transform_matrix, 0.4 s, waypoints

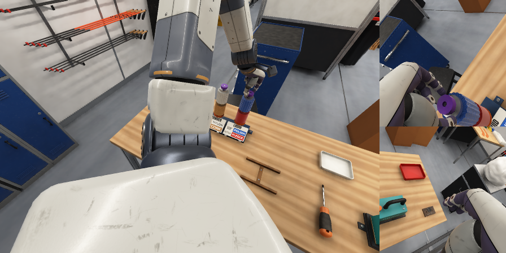R 610 -134 455, 0 0 -100, 100 0 0, 96, tips 15 -12 123, 21 106 124, 4 106 125, -13 107 122, -28 104 102. L 435 562 239, 0 0 -100, -90 -43 0, 22, tips 15 -21 124, 15 -72 126, 6 -43 74, -10 -40 66, -22 -39 59. Base. Head 79 49. Camera 65 77 649, 13 64 -76, 98 -20 0
right matrix: 0.001 1.000 0.000 0.610 1.000 -0.001 0.000 -0.134 0.000 0.000 -1.000 0.455; gripper: 0.096; thumb: 0.015 -0.012 0.123; index: 0.021 0.106 0.124; middle: 0.004 0.106 0.125; ring: -0.013 0.107 0.122; little: -0.028 0.104 0.102
left matrix: 0.435 -0.901 0.001 0.435 -0.901 -0.435 0.004 0.562 -0.003 -0.002 -1.000 0.239; gripper: 0.022; thumb: 0.015 -0.021 0.124; index: 0.015 -0.072 0.126; middle: 0.006 -0.043 0.074; ring: -0.010 -0.040 0.066; little: -0.022 -0.039 0.059
base: 0.000 0.000 0.000
head: 1.374 0.862

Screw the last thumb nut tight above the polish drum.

left matrix: 0.353 -0.936 0.001 0.436 -0.936 -0.353 0.004 0.562 -0.004 -0.002 -1.000 0.239; gripper: 0.015; thumb: 0.016 -0.024 0.124; index: 0.015 -0.068 0.125; middle: 0.006 -0.043 0.075; ring: -0.010 -0.040 0.065; little: -0.021 -0.039 0.059
head: 1.371 0.862
